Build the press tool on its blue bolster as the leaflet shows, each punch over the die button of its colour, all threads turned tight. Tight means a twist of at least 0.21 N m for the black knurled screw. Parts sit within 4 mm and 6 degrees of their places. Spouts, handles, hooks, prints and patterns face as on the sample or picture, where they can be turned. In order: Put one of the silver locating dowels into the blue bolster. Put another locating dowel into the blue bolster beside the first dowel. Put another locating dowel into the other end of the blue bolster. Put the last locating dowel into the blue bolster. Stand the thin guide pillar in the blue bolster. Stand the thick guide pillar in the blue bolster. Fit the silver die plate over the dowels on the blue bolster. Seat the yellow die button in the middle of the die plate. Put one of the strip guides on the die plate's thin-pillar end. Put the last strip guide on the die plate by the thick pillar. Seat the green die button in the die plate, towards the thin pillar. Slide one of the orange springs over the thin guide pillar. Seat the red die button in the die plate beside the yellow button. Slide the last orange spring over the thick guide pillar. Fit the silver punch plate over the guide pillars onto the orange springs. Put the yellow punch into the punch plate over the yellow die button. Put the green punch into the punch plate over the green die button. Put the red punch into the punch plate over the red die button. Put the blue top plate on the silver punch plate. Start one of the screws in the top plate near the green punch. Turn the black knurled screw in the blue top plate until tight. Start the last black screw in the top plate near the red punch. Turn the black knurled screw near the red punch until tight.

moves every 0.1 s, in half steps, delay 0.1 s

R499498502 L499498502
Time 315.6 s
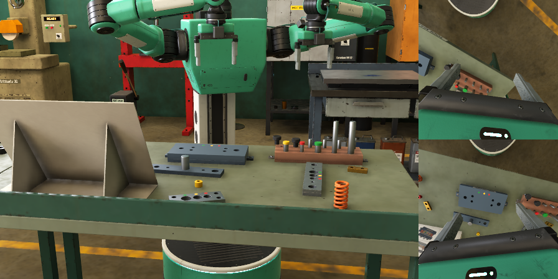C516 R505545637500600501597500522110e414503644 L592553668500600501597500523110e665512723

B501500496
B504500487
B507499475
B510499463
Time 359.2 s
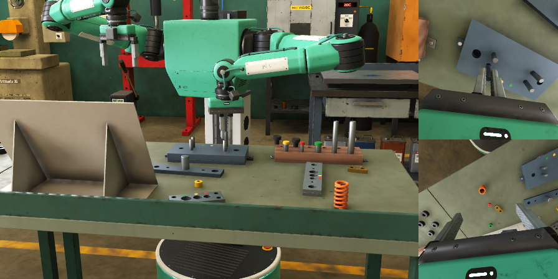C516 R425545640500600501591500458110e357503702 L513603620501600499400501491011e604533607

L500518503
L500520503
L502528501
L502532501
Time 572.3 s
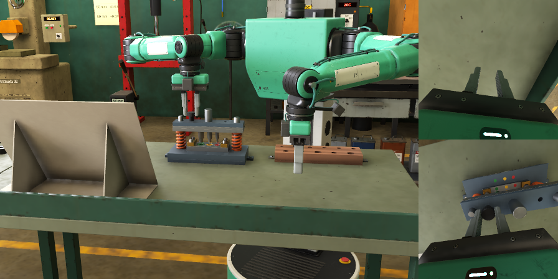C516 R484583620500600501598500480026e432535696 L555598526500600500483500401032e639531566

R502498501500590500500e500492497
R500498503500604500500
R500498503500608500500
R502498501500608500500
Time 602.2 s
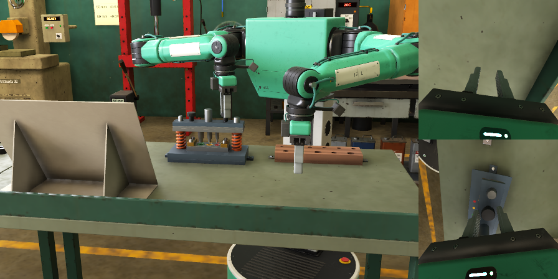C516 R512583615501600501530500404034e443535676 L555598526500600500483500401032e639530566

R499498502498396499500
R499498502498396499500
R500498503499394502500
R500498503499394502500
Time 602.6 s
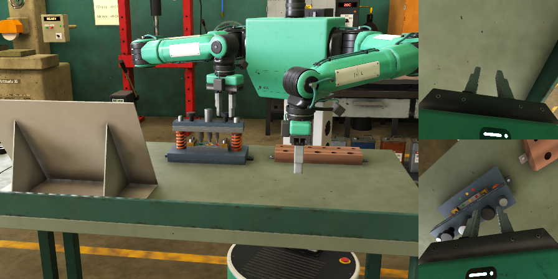C516 R512583615501600501589499455034e443536676 L555598526500600500483500401032e639530566

R500498503500396500500e501498498
R500498503500406500500
R500498503498424499500
R500500503500452500500
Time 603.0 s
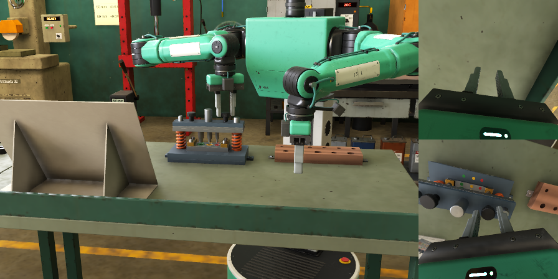C516 R512583615500600501595499531034e443536676 L555598526500600500483500401032e639530566

R500498503500480500500
R500498503
hold
hold
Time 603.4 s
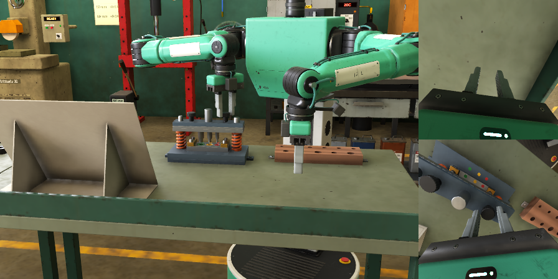C516 R512583615501600501586499551034e443536676 L555598526500600500483500401032e639530566

R500498503500500500466
hold
R500498503
hold
R500498503500512500500
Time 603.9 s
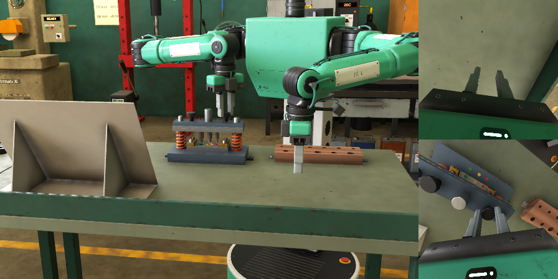C516 R512583615501600501586499551026e443536676 L555598526500600500483500401032e639530566

R500498503500536500500
R500498503500564500500
R500498503500588500500
R500498503500600500500
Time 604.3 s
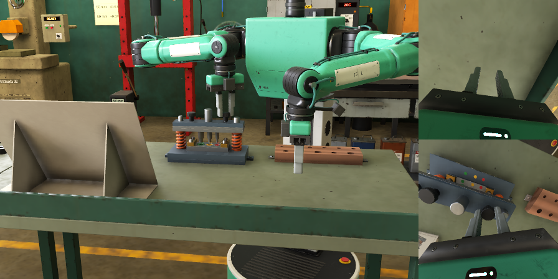C516 R512583615501600501597499526026e443536676 L555598526500600500483500401032e639530566

R500498503500604500500e501494498
R500498503502606501500
R500498503502606501500
R500498503502604501500
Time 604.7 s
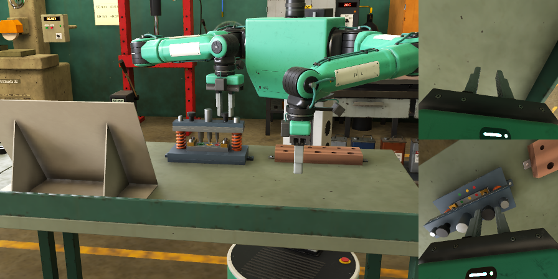C516 R512583615501600500586500450026e443535676 L555598526500600500483500401032e639530566

R500498503502604501500
R500498503502606501500
R500498503503606500500
R500498503503606500500
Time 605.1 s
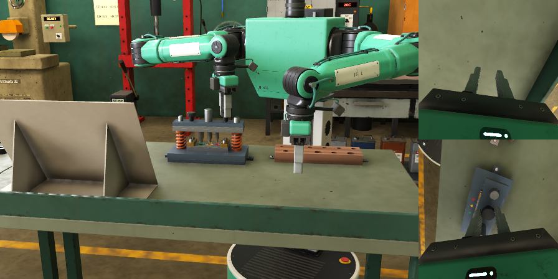C516 R512583615500600500524500403026e443535676 L555598526500600500483500401032e639530566

R500498503503606500500
R500498503503604500500
R500498503503604500500e502496497
R500498503501606498500
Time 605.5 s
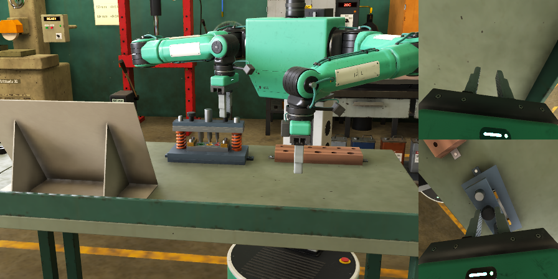C516 R512583615500600500446500416026e443536676 L555598526500600500483500401032e639530566

R500498503501606498500
R500498503501606498500
R502498501501606498500
R502496501501604498500
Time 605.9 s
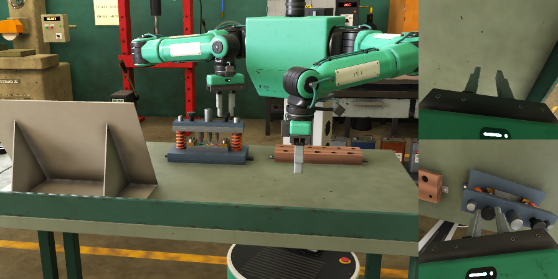C516 R512583615500600500402500481026e443535676 L555598526500600500483500401032e639530566

R502496501500604497500e500496500
R499496502498606499500
R499496502498606499500
R499496502498604499500
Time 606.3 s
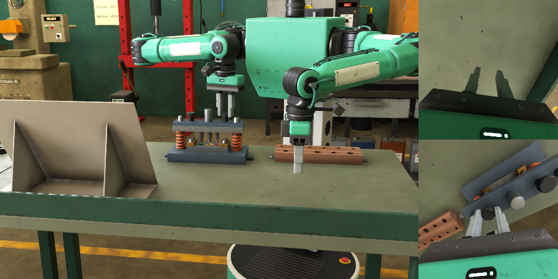C516 R512583615500600501418499557026e443534676 L555598526500600500483500401032e639530566

R499496502500604500500
R499496502500606500500 L500498503
R499496502500606500500
R499496502500594500500
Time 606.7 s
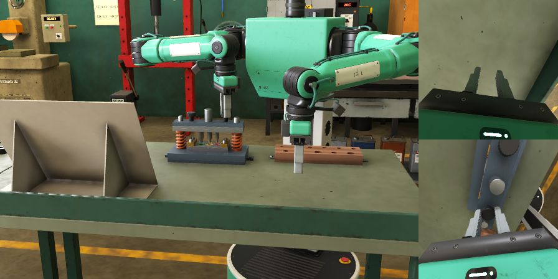C516 R512583615500600501484499599026e443535676 L555598526500600500483500401032e639530566

R499496502500576500500
R500496503500550500510
R500496503500520500508
R500498503500504500500
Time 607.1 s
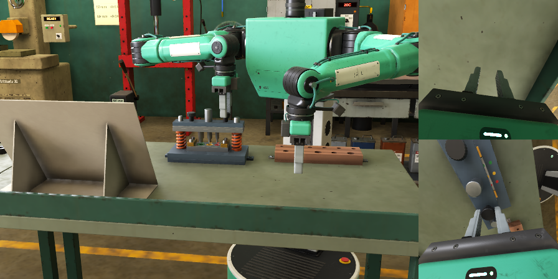C516 R512583615501600500541499591036e443535676 L555598526500600500483500401032e639530566

hold
R500498503500486500500
R500498503500462500500e498492499
R500498503500436500500
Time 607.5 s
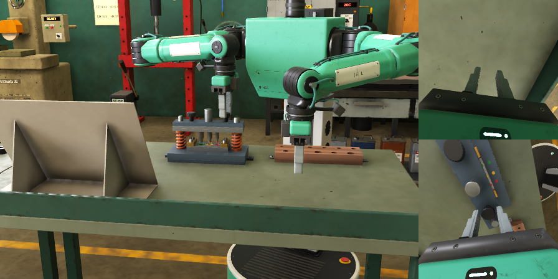C516 R512583615501600501539499592034e443535676 L555598526500600500483500401032e639530566

R499498502500414500500
R500498503498400499500
R499500504498394499500
R499498504499394502500
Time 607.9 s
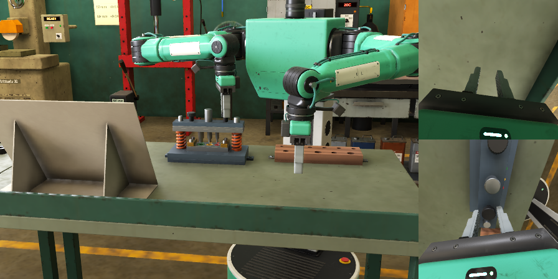C516 R512583615501600501478499598034e443534676 L555598526500600500483500401032e639531566

R500498503499396502500
R502498501498396499500
R499498502498394499500
R498498503500394500500
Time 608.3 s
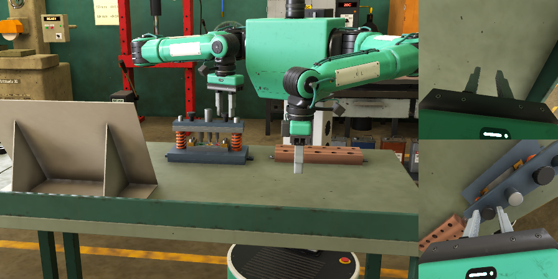C516 R512583615501600501415500552034e443535676 L555598526500600500483500401032e639531566

R500498503500396500500e502498497
R502500501498396499500
R500500503498394499500
R499498504498394499500
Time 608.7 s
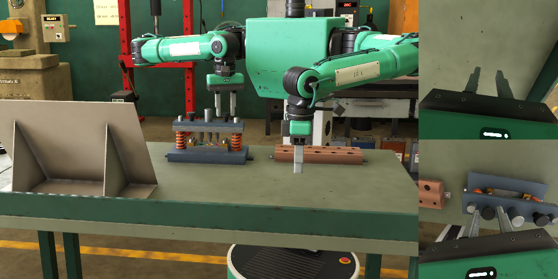C516 R512583615501600501403501474034e443535676 L555598526500600500483500401032e639530566

R500498503497396500500
R500498503499396502500
R500498503500394500500
R500498503500394500500e501498498
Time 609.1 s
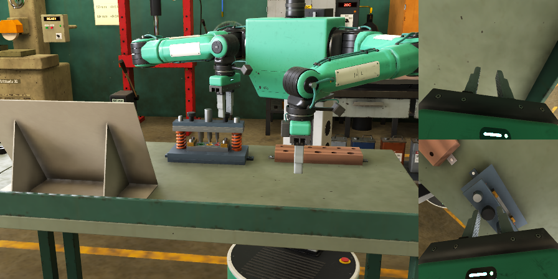C516 R512583615500600500452500412034e443536676 L555598526500600500483500401032e639530566

R500500503500396500500
R500498503498396499500
R500498503498394499500
R499498502500394500500
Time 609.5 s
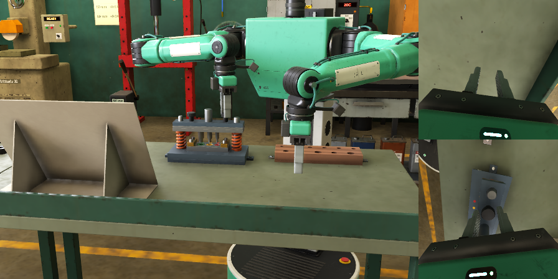C516 R512583615501600501530500404034e443536676 L555598526500600500483500401032e639530566

R500498503500396500500
R500498503500396500500
R500498503500394500500e501498498
R500498503498394499500 Le493504499
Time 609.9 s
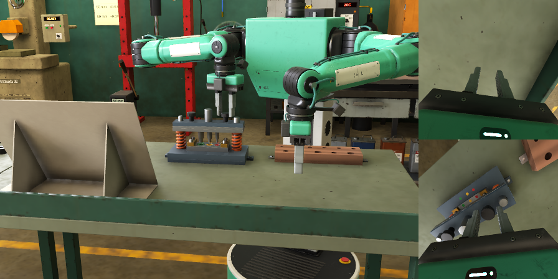C516 R512583615501600501589500455034e443536676 L555598526500600500483500401032e639530566

R500500503498396499500e500500500
R499500502499406502500
R499496502499426502500
R502498504500452500500
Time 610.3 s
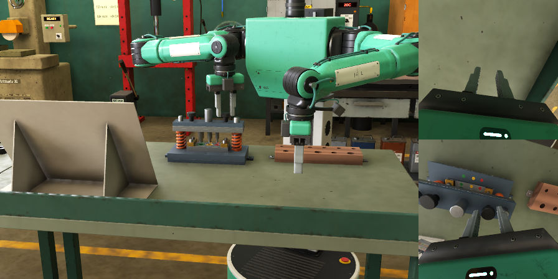C516 R512583615500600501595499531034e443535676 L555598526500600500483500401032e639530566

R500498503500478500500
hold
hold
hold
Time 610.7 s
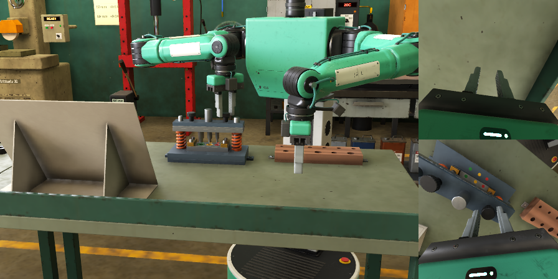C516 R512583615500600501586499551034e443535676 L555598526500600500483500401032e639530566

R500498503498500499466
hold
hold
hold
R499498504500514500500
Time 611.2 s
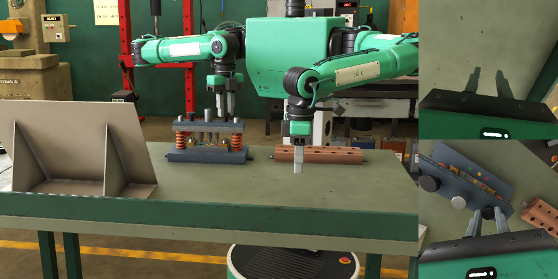C516 R512583615501600500586499551026e443536676 L555598526500600500483500401032e639530566

R499498504500536500500
R499498504502560501500
R500498503502582501500
R500498503500596500500
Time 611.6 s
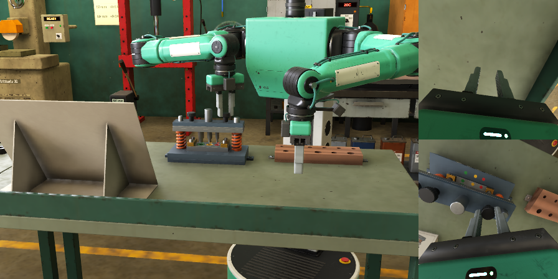C516 R512583615501600500596499527026e443536676 L555598526500600500483500401032e639530566

R500498503500598500500
R500498503500598500500
R500498503500600500500e501498498
R500498503501600498500
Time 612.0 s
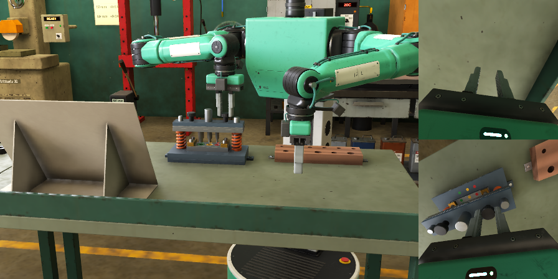C516 R512583615500600500589500455026e443536676 L555598526500600500483500401032e639530566

R500498503501600498500
R500498503500600500500
R500498503502600501500
R500498503502600501500e502498497
